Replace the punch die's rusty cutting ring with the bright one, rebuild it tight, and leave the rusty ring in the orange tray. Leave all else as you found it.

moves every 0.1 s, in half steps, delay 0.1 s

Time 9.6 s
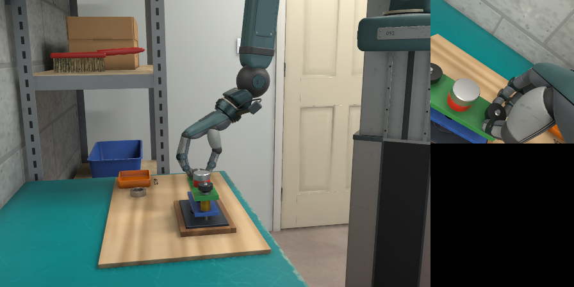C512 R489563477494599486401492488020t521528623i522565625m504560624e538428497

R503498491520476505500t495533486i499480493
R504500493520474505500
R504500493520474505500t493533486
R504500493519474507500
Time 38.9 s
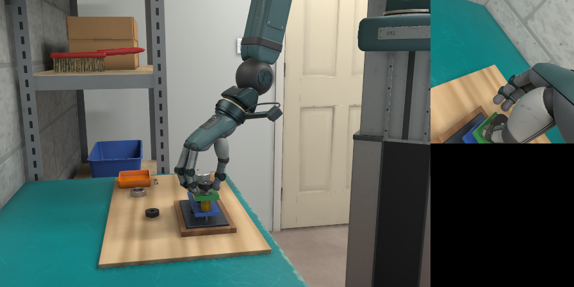C512 R492562448496600498412495453035t519520625i524570625m506571625e545428481

R529498530500502500500
R543500486500494500500i500501500
R538502451500488500500i500499500
R507502449501490499500i500493499
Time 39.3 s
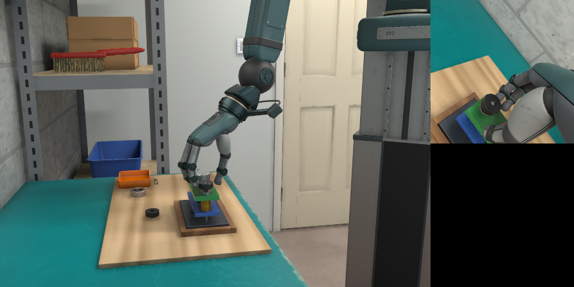C512 R495562452495600497411494454037t515523625i524576626m506573626e545426481

R475502468501496499500i500496500
R459500511500506500500i500499500
R465500549500512500500
R496498551
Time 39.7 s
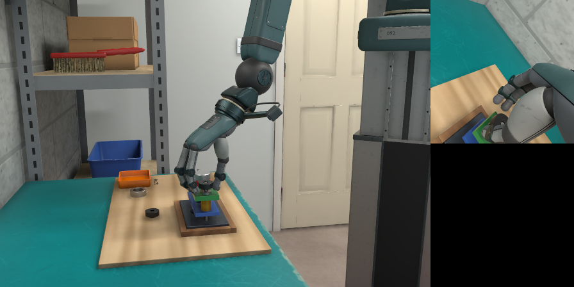C512 R492562448496600498412496453035t518520625i524570625m506571625e545428481

R531498529t497505499
R543498486500494500500
R537500452500488500500t500501500
R507502449500490500500t500499500i500492499
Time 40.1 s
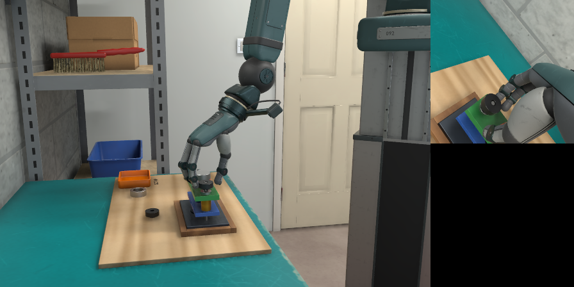C512 R495562453495600498411495455036t515523624i524578626m506570625e545426483

R476502467
R459500508500506500500i500499500
R463500548500512500500
R496498551500510500500i500501500
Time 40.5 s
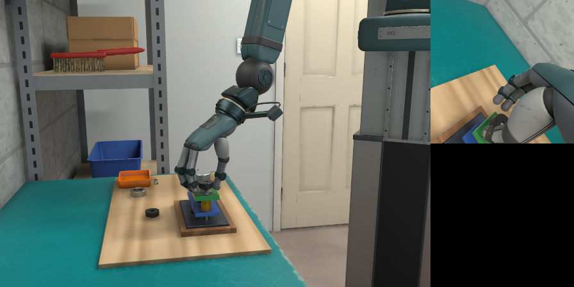C512 R492562448496600498412495453036t518520625i524570625m506571625e545428481

R531498529500502500500t497506499
R545500487500494500500t500502500
R537500452500488500500
R506502450500490500500i499492499
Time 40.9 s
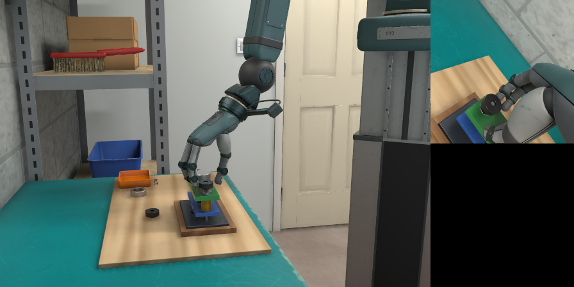C512 R496561452495600497412495454037t515523624i524576626m506574626e546426481

R474502470
R459500511500506500500i500499500
R463500545499514499500
R491496530491520492500
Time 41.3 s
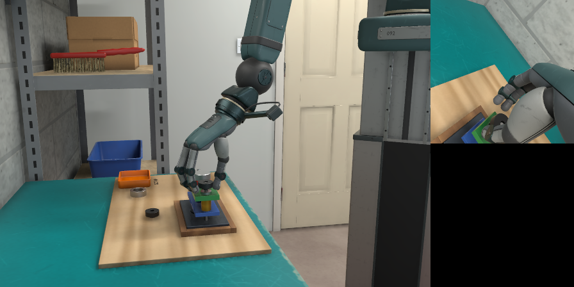C512 R491562450496600498411495454037t517518625i524570625m506571625e544428483

R518496501484524488500t499505499
R521496495476532488500t499503499
R507498501473538491500
R500500506481524493500t500499500
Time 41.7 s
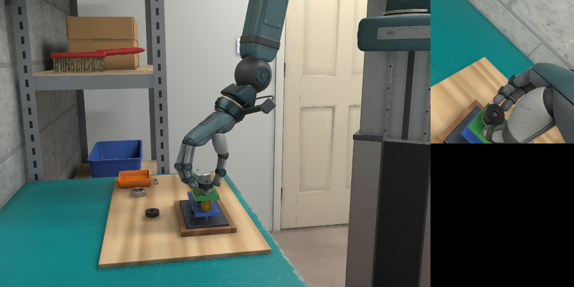C512 R493561451502599484403498475032t515524624i524570625m506570625e544427483

R500502503
hold
R501500499500500500500
hold
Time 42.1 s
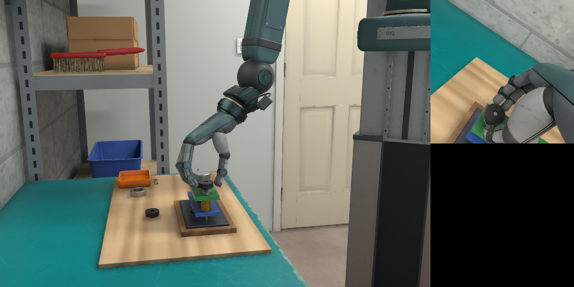C512 R493561451502598478402498482033t515523624i524570625m506570625e544427483

Rt500504500i500496500m500496500
hold
Rt500504500i500496500m500496500
Rt500504500m500496500
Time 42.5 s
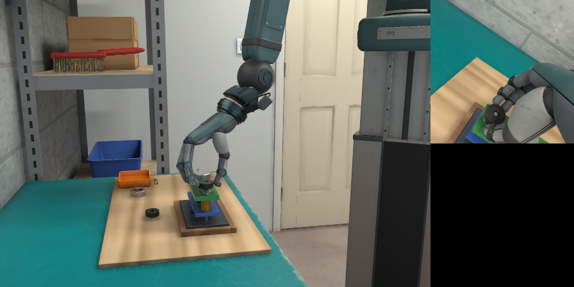C512 R493561451502598478402498482027t515526624i524567625m506567625e544427483

Rt500499500i500501500m500495500
Rt500501500i500499500m500499500
R500500500t501506499i499496499m500499499
Rt501508498m500498498
R500500500501498501500t501506499m500498499
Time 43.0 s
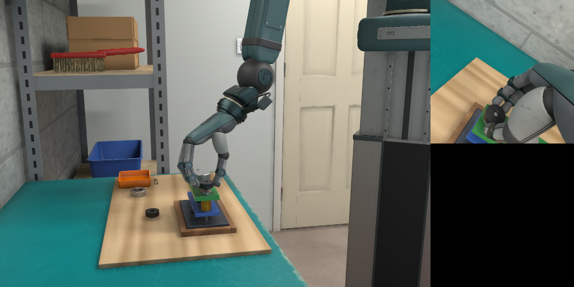C512 R493561451502598478402498482024t515527624i524567625m506565625e544427483

R500500497510486504500t501507498m500497499
R501498493520474505500t501508498i500496499
R501498493524468506500
R503498494523468508500t500508498i499495499m500496499
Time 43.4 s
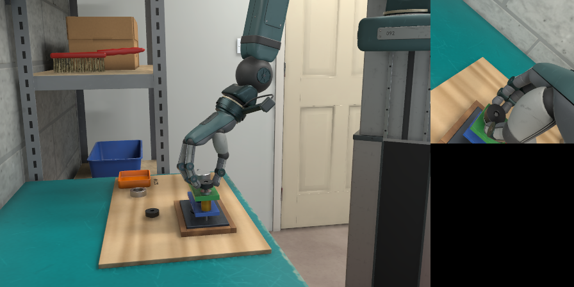C512 R493561451502599488405498468024t515527624i524567625m506565625e544427483

R501496496516476507500i499495499
R500496497509486505500
R501492499
R501488499501498501500
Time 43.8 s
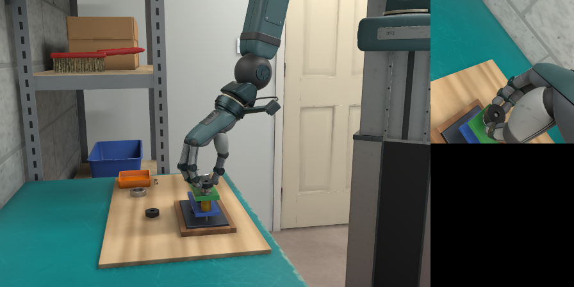C512 R493560450498600499411498454023t514527624i524566625m506565625e545425482

R500484500
R499484499
R489484495
R471484487
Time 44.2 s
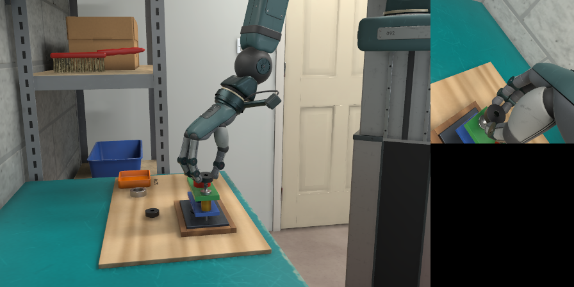C512 R493557450498600499412498453023t514527624i524566625m506565625e546423482

R441490475
R418500464500502500500
R413514462t502509498m500496498
R423532466t502510498i499494499m500495498
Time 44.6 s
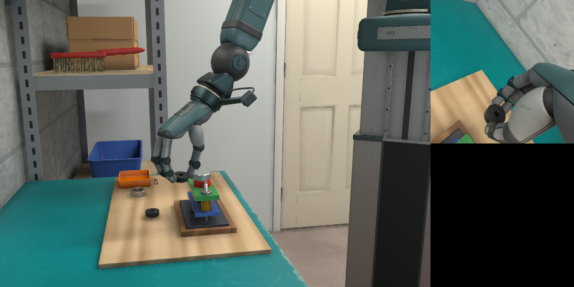C512 R479556444498600499411498454023t514527624i524566625m506565625e545427482

R447560475t502512498m500494498
R470582485t501512497
R489590495i499493498
R497584500
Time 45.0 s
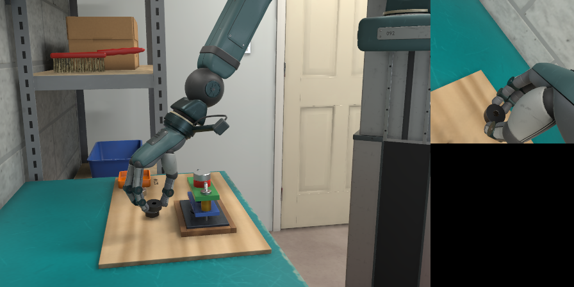C512 R469570439499600499411499454023t515528624i524566626m507565625e541445481

R501560501
R501534501
R500514500
hold
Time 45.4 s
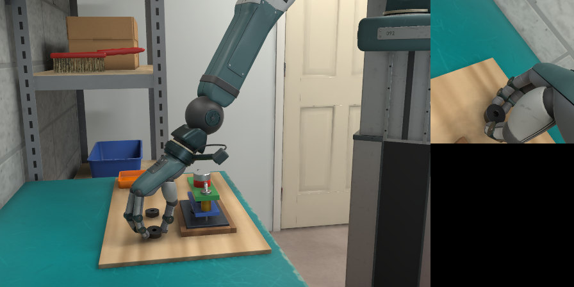C512 R468581439498600499411498454023t515527624i524566625m507565625e541459481

hold
Rt501509498i499496499m500496499
Rt500503500i500499500m500499500
Rt500499500i500501500m500501500
Rt500497500i500503500m500503500
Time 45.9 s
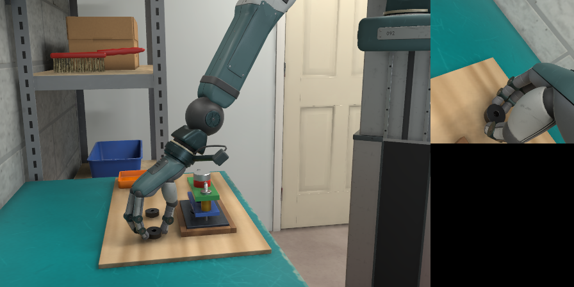C512 R469581439498600499411498454024t515526624i524567625m507565625e541459481

Rt500495500i500505500m500505500
Rt500483500i500517500m500519500
Rt500483500i500517500m500519500
hold
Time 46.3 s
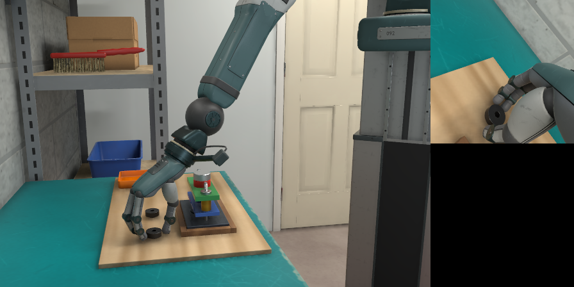C512 R469581439498600499411498454047t515516625i524578626m507577626e541459481

hold
Rm500501500
hold
hold
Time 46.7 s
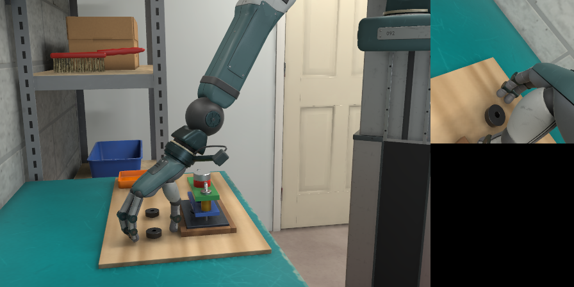C512 R469581439498600499411498454064t515507624i524586625m507586625e541459481

R500496500
R500478500
R500454500
R500424500
R503406503
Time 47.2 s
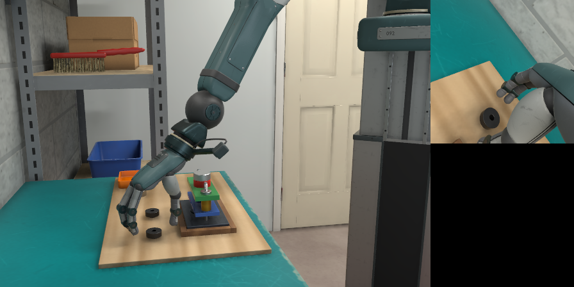C512 R469574439498600499411497454064t515507624i524586625m507586625e541449481

R509408508499504499500
R518424519497508497500
R535450539493512496500
R551474556491518495500
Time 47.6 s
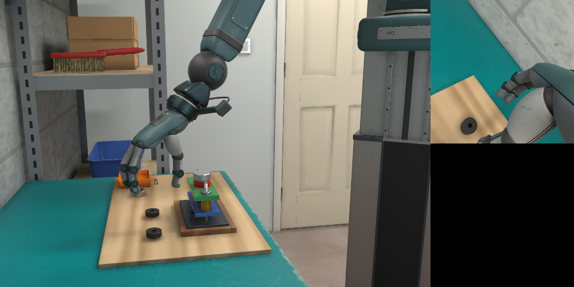C512 R471556442498600497409497458064t515507624i524586625m507586625e543430483

R562490569489524495500
R566500576486526495500
R560508568489524495500
R547518555491520495500
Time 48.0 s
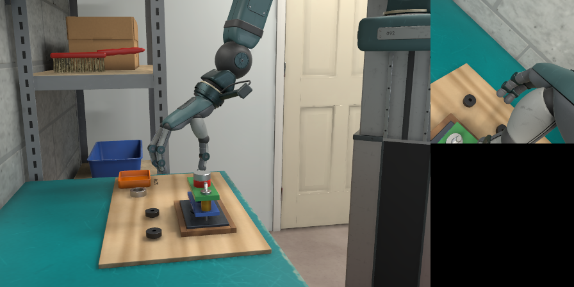C512 R484554455500599489404497473064t515507624i524586625m507586625e544423487

R531540534494512497500
R515564517499506499500
R504576507
R500576503
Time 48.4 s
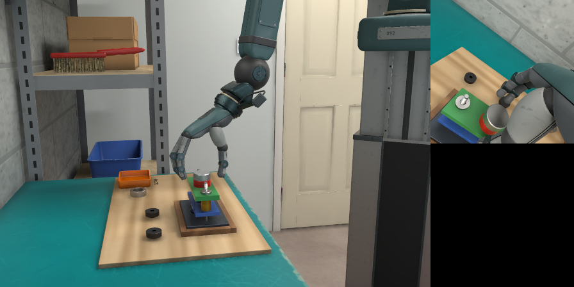C512 R491562463501599484402498483064t515507624i524586625m507586625e541427489

R499560501500500500500
R500538500
R500518500
hold
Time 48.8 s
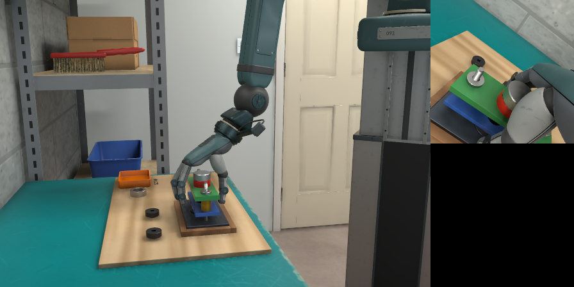C512 R491576463501599484401498483064t515507624i524586625m507586625e538440488

hold
hold
Rt500506500i500495500m500495500
hold
Ri500495500m500495500
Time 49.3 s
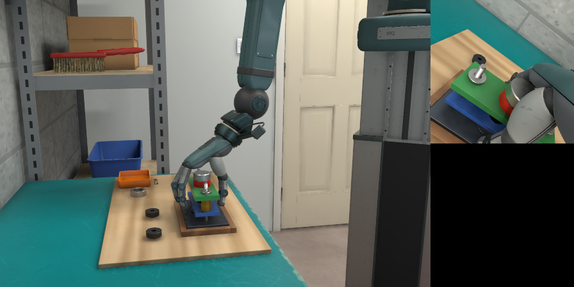C512 R491576463501599484401498483059t515510624i524584625m507584625e538440488

Rt500504500i500495500m500495500
Rt500504500i500495500m500495500
Rt500504500i500495500m500495500
Rt500504500i500495500m500495500
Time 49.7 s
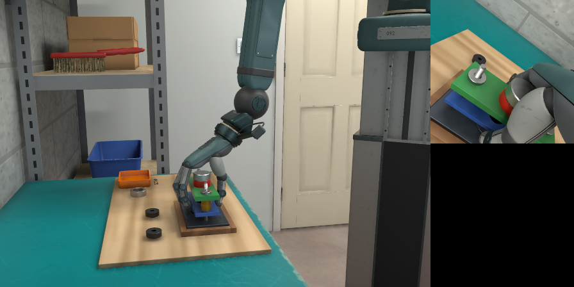C512 R491576463501599484401498483047t515515624i524577626m507578625e538440488

Rt500504500i499500500m499500500
Rt500506499i499497499m500497499
Rt502520496i499489498m500490497
Rt503533490i499481496m500482494
Rt503536488i498480495m499480493
Rt503537488i498479495m499480493
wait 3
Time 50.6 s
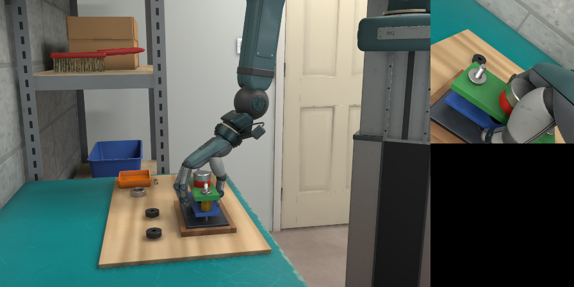C512 R491576463501599484401498483042t515519624i524575625m507576625e538440488

R501492501
R501484501
R500476500
R500470500
R500466500
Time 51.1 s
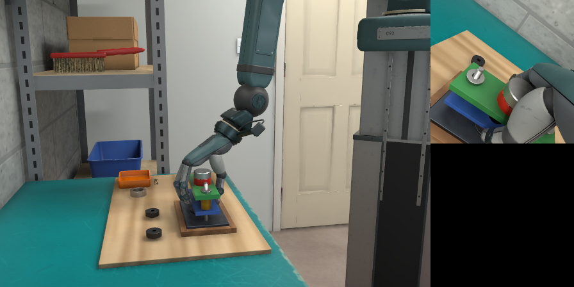C512 R491573464501599484401498483042t515519624i524575625m507575625e539436489

R500458500
R501454499
R503458500
R500462500
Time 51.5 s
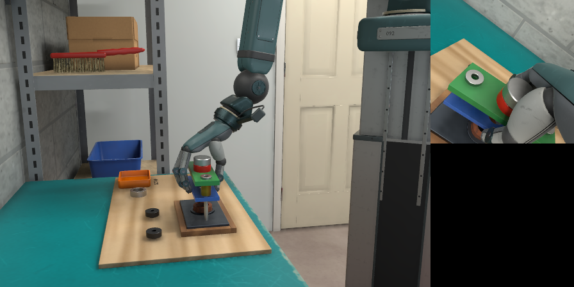C512 R491567464501599484401498483042t515518624i524575625m507575625e540430489

R501462499
R501464499
R503470500t504538487m499481494
R501482499
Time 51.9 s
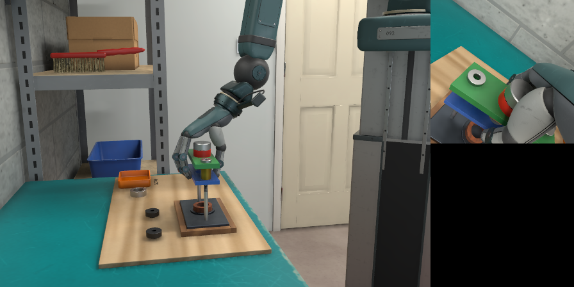C512 R491559464501599484401498483042t514518624i524575625m507575625e542424490

hold
hold
hold
R487496496
